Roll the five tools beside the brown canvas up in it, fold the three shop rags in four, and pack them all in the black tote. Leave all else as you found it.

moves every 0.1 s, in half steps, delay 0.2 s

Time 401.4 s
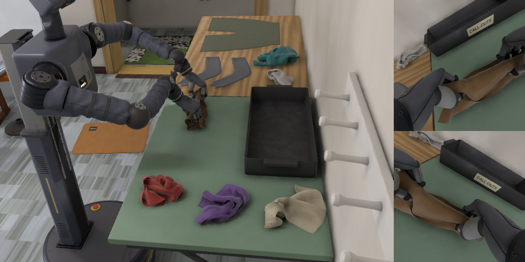C533 R481744651493597522599510487000t519546620i520564625m504556623r488553620l472559609e438688565 L487743686488597481401491513000t515456622i522443625m504444623r488444620l472444608e405673744

R501516496 L496520507t504479490m501506499
R501518496 L496520507t504478489i499514494
Lt504477489m500507499
Lt504476488i498515494
Lt504475487
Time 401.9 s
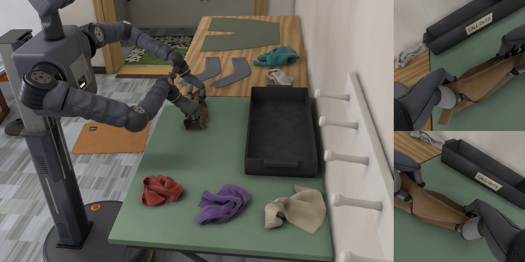C533 R480744651494597522599509488000t518546620i520563625m504556623r487553620l472559609e437689566 L486744686489597481401492513000t515457622i522443625m505444623r488444620l472444608e404673744

Lt504474486i499516493m500507498
L496518507t505472486m500507498
R503518495 L496520507t504475488i499515494
R503520495t501525487i500480493r501499500 L496524507t503477489i498513494m500506499
R503522495499504504500t501522489i500482494m501496499 L496528507501500506500t502484493i498510496m500504500r500500501l500499501
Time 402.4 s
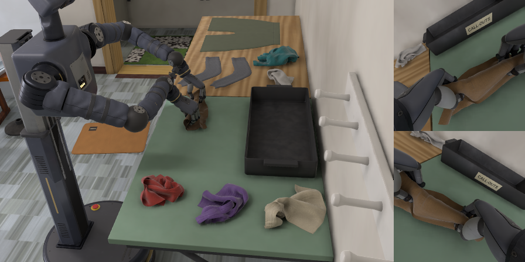C533 R480744651494597522599509488000t519545621i520563625m504556623r487554620l472559609e437689566 L486744686489598481401492514000t515457622i522444625m504445623r488444620l472444608e404673744

R503526496t500521490m501497499r500500501 L496530509t501498499i499502499m500498502r500497501l500496501
R505528497t499514494i499486496m500498500r500502501l500501500 L496532509t500509502i500497500m500495503r500495501
Rt497498501i500494499m500503501r499506502l500505500 L496534509t500511502i500495500m500493503r499494501l500496500
R505528497t496488503i500500501m500507503r500506501l500506500 L496534509500498508500t499510501i500493500m500489504r499495501l500494500
R503528496499502504500t496486503i500503501m500509503r500507502l500507500 L494534509t500508500i500490501m500486506r500497500
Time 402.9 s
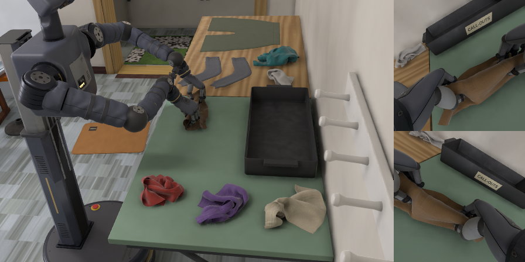C533 R480745651494597522599509487000t519544621i521562625m504556623r488553620l472559609e437689566 L486745686489598481401492514002t516462623i521443625m504446622r488441621l472440609e404674744

R503526496499502506500t497487502i500506501m500508502r499516504l500505500 Lt500504500i500487502m499483507r500497500l501494500
Rt499491501i500507501m499506501r499513504 L494534509503500507500t500503500i500485503m499480507r500496500l501495500
R502528498t500495500i499512501m500505500r499519504l500504500 Lt500502500i499483503m499483504r500495500l500495500
R503528496t501499499i499512501m500502499r499518504 Li499482504m500492501
Ri499513502r499517503 Li499481504m500504499
